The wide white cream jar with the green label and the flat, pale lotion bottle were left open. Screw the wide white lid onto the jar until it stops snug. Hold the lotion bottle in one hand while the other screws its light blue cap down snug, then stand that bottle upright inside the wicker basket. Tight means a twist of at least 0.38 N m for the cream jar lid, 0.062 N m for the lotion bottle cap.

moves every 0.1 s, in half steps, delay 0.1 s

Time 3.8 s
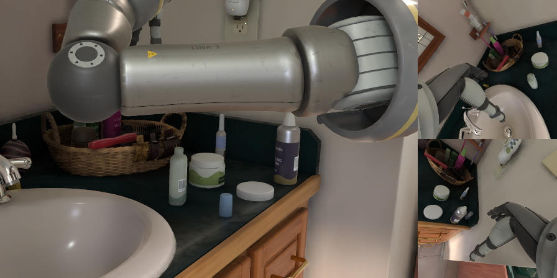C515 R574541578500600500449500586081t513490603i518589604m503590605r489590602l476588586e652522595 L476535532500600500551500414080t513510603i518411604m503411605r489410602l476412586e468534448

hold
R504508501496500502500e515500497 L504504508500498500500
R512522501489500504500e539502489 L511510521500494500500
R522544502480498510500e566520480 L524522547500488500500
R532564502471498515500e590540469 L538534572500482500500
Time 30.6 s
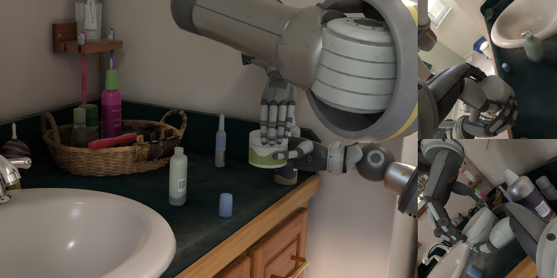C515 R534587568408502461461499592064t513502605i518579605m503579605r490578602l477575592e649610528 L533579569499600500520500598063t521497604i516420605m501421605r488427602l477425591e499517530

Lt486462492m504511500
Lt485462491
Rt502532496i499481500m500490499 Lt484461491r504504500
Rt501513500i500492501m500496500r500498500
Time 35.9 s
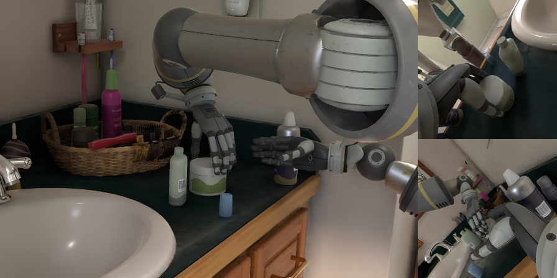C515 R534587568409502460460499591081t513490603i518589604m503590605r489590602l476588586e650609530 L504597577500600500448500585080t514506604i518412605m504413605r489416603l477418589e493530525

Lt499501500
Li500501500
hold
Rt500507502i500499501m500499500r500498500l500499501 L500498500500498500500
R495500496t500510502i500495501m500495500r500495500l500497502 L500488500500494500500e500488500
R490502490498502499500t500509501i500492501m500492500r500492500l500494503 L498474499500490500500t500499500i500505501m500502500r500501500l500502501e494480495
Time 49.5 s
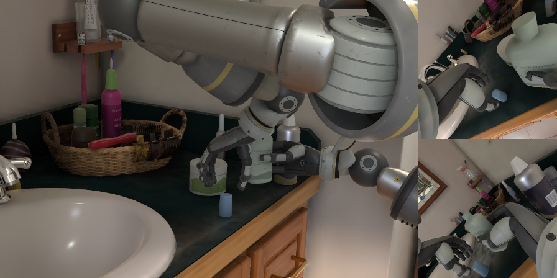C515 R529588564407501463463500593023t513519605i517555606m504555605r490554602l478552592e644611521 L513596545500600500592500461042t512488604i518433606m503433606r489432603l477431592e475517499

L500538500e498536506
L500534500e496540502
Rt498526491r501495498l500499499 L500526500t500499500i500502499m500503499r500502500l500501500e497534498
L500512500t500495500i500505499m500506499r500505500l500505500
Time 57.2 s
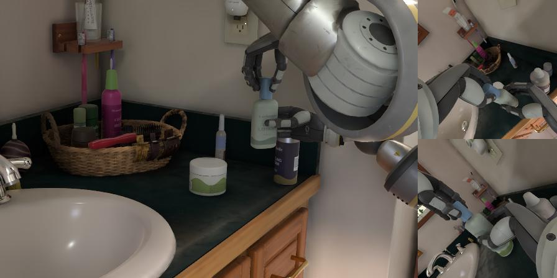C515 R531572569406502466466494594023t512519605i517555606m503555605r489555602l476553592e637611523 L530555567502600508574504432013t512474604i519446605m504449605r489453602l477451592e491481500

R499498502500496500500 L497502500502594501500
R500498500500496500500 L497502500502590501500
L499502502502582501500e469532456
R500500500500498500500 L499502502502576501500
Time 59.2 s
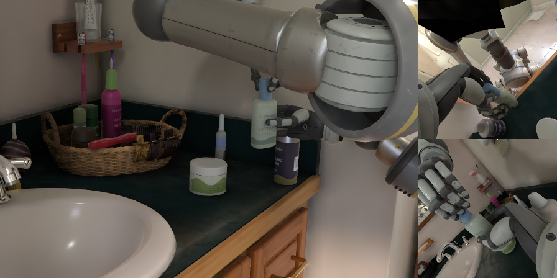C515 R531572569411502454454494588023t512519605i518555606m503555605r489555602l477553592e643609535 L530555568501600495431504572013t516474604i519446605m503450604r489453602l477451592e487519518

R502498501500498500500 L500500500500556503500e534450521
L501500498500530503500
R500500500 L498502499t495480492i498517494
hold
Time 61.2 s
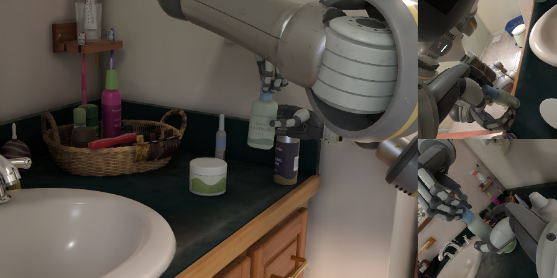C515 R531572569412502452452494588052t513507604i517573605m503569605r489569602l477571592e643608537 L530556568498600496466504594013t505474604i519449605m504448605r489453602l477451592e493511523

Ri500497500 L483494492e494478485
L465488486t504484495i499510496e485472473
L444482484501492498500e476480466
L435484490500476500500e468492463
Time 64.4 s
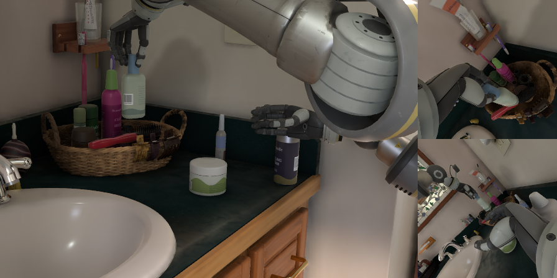C515 R531572569412502452452494588049t513509605i517570605m503570605r489570602l477572592e643608537 L463552605500600502578501437014t513475604i518447605m503449605r489453602l477451592e486499510

L451504538497464500500
L464502527499472502500
L478502516500482500500
hold
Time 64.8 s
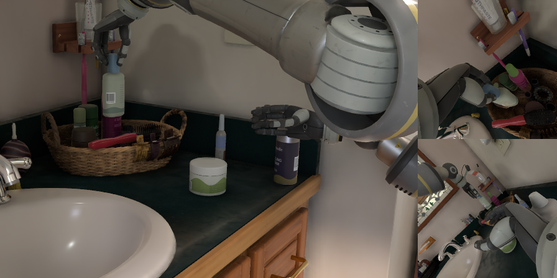C515 R531572569412502452452494588049t513509605i517570605m503570605r489570602l477572592e643608537 L453553613500600500592500461014t513474604i518447605m503449605r489453602l477451592e498510528

hold
L498498499
hold
hold
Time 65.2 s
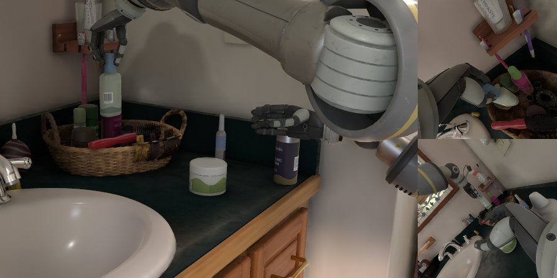C515 R531572569412502452452494588049t513509605i517570605m503570605r489570602l477572592e643608537 L451553614500600500593500464014t513474604i518447605m503449605r489453602l477451592e501512530

hold
hold
L500498500
hold
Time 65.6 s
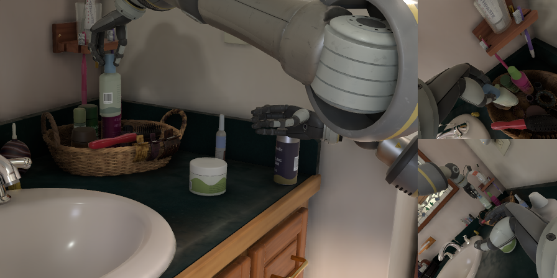C515 R531572569412502452452494588049t513509605i517570605m503570605r489570602l477572592e643608537 L451554614500600500593500464014t513474604i518447605m503449605r489453602l477451592e501513530

hold
hold
R500498500 L500500500
R500496500e495508504 L502514501e478522496
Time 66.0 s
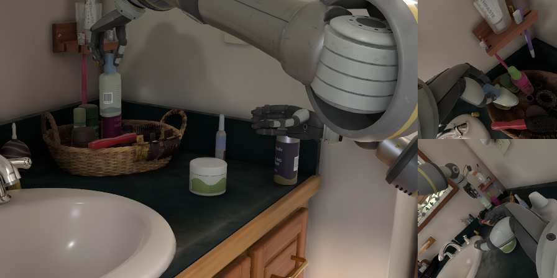C515 R531572569412502452452494588049t513509605i517570605m503570605r489570602l477572592e643608537 L451554614500600500593500464014t513474604i518447605m503449605r489453602l477451592e501513530

R500496500502500501500e489520504 L500528503498500499500e456548491
Re484532505 L495536504e445568490
R499500502e481534505 L495526504e446574491
R501500498500500500500e484530505 L501510498e458574495
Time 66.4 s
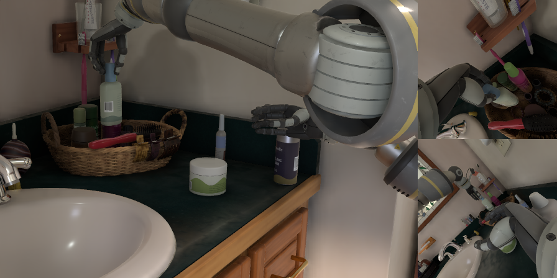C515 R531572569412502452452494588049t513509605i517570605m503570605r489570602l477572592e641612537 L451560614501600499593498464014t513474604i518447605m503449605r489453602l477451592e494522529

Re489520504 L502494497503500502500e477566500
L501488496e495546504
L500492497
hold
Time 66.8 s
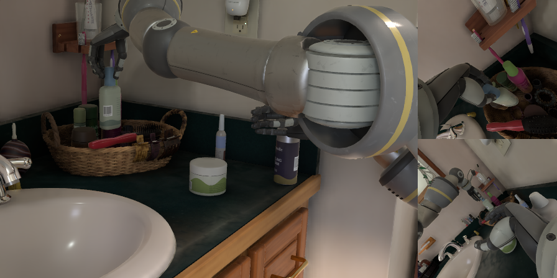C515 R531572569412502452452494588049t513509605i517570605m503570605r489570602l477572592e639616538 L451560614500600500593500464014t513474604i518447605m503449605r489453602l477451592e488535529

hold
hold
hold
hold
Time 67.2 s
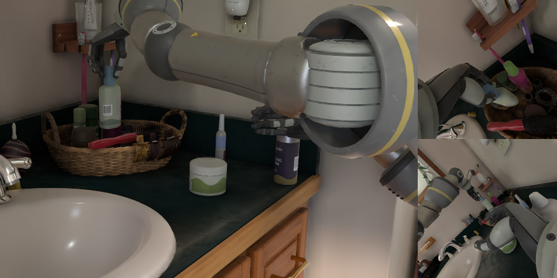C515 R531572569412502452452494588049t513509605i517570605m503570605r489570602l477572592e639616538 L451560614500600500593500464014t513474604i518447605m503449605r489453602l477451592e489536529

L493508509503500502500
L484522518506500502500
L485544516
L491558508
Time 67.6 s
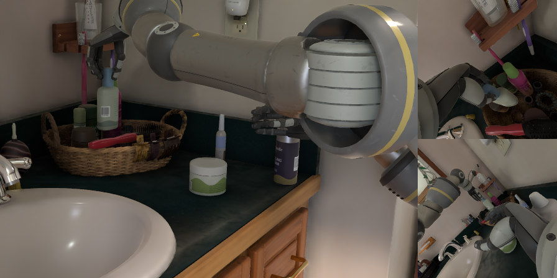C515 R531572569412502452452494588049t513509605i517570605m503570605r489570602l477572592e639616538 L450561615499600502593501463014t513474604i518447605m503449605r489453602l477451592e490536530

L498564503
L499556502
L500542500
L500528500
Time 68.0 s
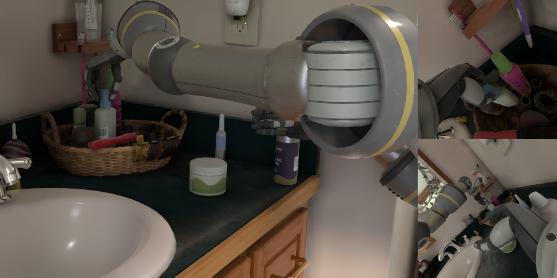C515 R531572569412502452452494588049t513509605i517570605m503570605r489570602l477572592e639616538 L449575617499600503593502464014t513474604i518447605m503449605r489453602l477451592e490543530

L500520500
L500516500
L500510500
hold
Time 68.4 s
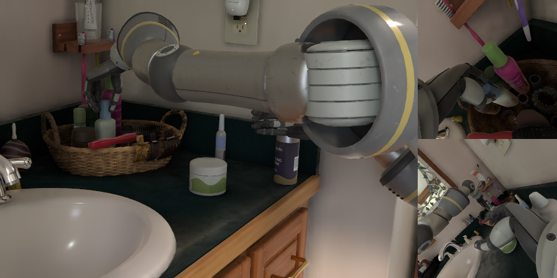C515 R531572569412502452452494588049t513509605i517570605m503570605r489570602l477572592e639616538 L448580617499600503593502464014t513474604i518447605m503449605r489453602l477451592e490545530

hold
Lt502488497i499508498m500503499
Lt500499500i500501500m500501500
Lt500501500i500499500m500499500r500499500l500499500
L500502500
Lt500500499i500499500m500499500r500498500l500498500
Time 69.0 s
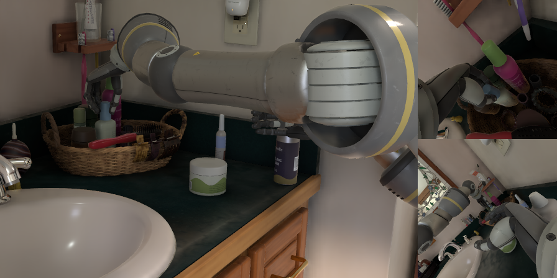C515 R531572569412502452452494588049t513509605i517570605m503570605r489570602l477572592e639616538 L448580617499600503593502464017t512477605i518445605m503448605r489452602l477450592e491545530

Lt500500499i500499500m500498500r500498500l500498500
Lt500505500i500495500m500494500r500494500l500494500
Lt501509500i500491500m500490500r500491500l500492500
Lt500508500r500487500l500491500
Lt500504500i499496500l500491500
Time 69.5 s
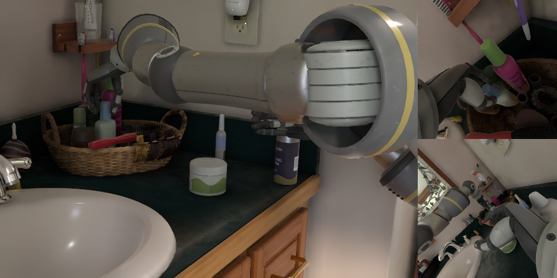C515 R531572569412502452452494588049t513509605i517570605m503570605r489570602l477572592e639616538 L449581617499600503593502464026t512481604i518440605m503443605r489447602l477444592e491546530

Li499500500
Lt500499500
L500490500
L500474500
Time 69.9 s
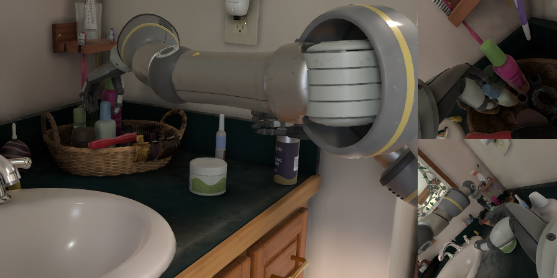C515 R531572569412502452452494588049t513509605i517570605m503570605r489570602l477572592e639616538 L449580617499600503593502464035t513485604i517437605m503438605r489437602l477436592e491546530

L502452497
L508436493
L521428483
L541430463e463486463
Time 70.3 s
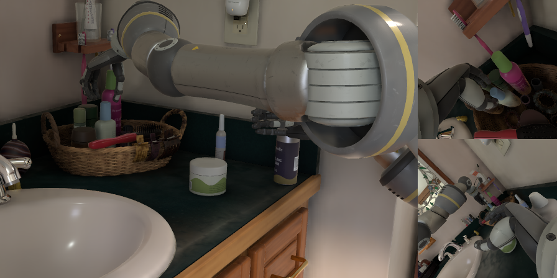C515 R531572569412502452452494588049t513509605i517570605m503570605r489570602l477572592e639616538 L449571616499600503593502464034t513484604i517437605m503438605r489437602l477435592e490542530

R500500500 L559432447t500504500i500497500m500496500r500496500l500496500e456492453
L569436440t500507500i500493500m500493500r500493500l500494500e461496455
L563450448t500507500i500493500m500493500r500493500l500493500e473496466
L544466463t500505500
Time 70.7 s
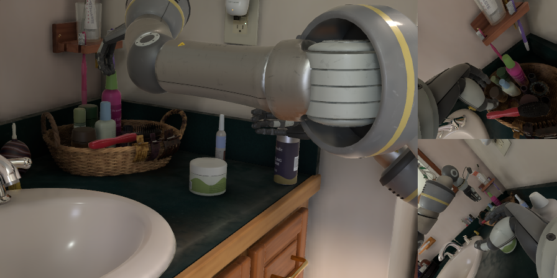C515 R531572569412502452452494588049t513509605i517570605m503570605r489570602l477572592e639616538 L461557607499600503593502464040t513487604i517434605m503434605r489433602l477432592e482540521

L524480478
L512492491i500499500
hold
hold
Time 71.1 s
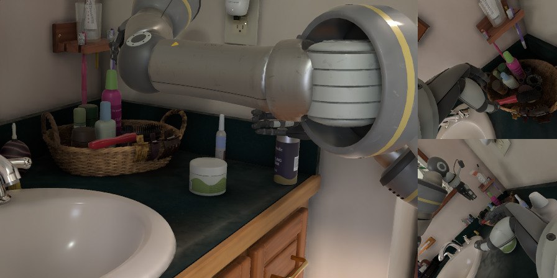C515 R531572569412502452452494588049t513509605i517570605m503570605r489570602l477572592e639616538 L467552601499600503593502464049t512492604i517430605m503430605r489429602l477428592e479539518

hold
L500500500
hold
hold
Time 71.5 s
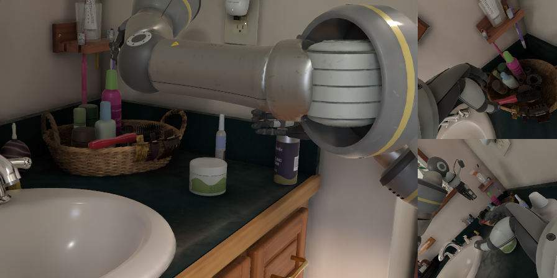C515 R531572569412502452452494588049t513509605i517570605m503570605r489570602l477572592e639616538 L467552601499600503593502464049t513492604i517430605m503430605r489429602l477428592e479539518

hold
hold
hold
hold
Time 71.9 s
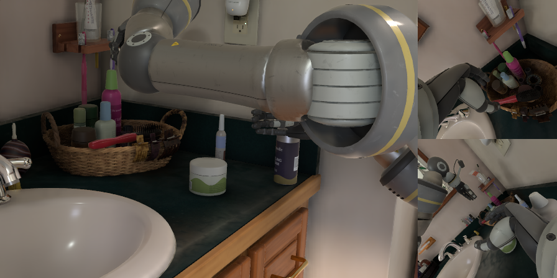C515 R531572569412502452452494588049t513509605i517570605m503570605r489570602l477572592e639616538 L467552601499600503593502464049t513492604i517430605m503430605r489429602l477428592e479539518

hold
hold
hold
hold
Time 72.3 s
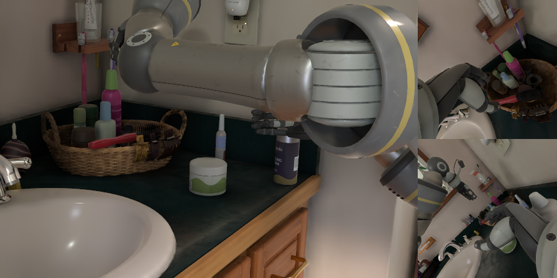C515 R531572569412502452452494588049t513509605i517570605m503570605r489570602l477572592e639616538 L467552601499600503593502464049t513492604i517430605m503430605r489429602l477428592e479539518

hold
hold
hold
hold
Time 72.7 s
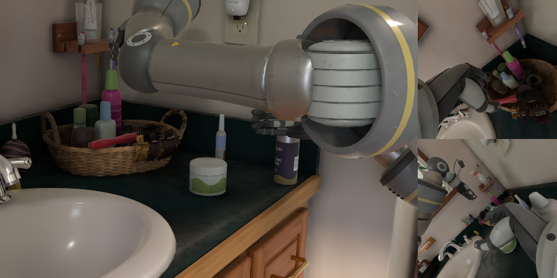C515 R531572569412502452452494588049t513509605i517570605m503570605r489570602l477572592e639616538 L467552601499600503593502464049t513492604i517430605m503430605r489429602l477428592e479539518

done
